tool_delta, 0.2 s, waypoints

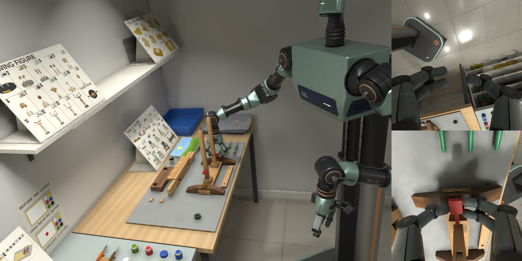R -14 934 1601, -1 100 -7, 95 -1 -30, 19, tips 0 -20 131, 12 16 131, -12 17 132. L 303 813 830, -7 100 2, -63 -3 -78, 32, tips 0 25 130, 12 -24 131, -12 -24 131. Base. Camera 992, -6 42 90, 99 15 0

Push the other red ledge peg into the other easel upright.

R500500500500500500485t500503497i500498498m500497498 L500500500t500501500i500500500m500500500 B500500500
